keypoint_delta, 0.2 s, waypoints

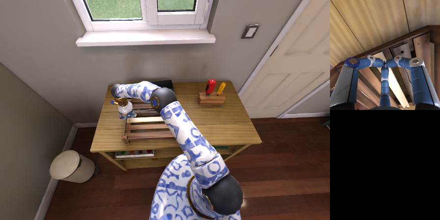R -247 745 472, 0 100 1, 77 -1 64, 7, tips 0 -12 132, 10 5 132, -10 5 132. Base. Camera 810, 0 82 58, 100 0 0

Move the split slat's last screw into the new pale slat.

R502503486505500503494500494t500502499i497498498m503498498 B500500500
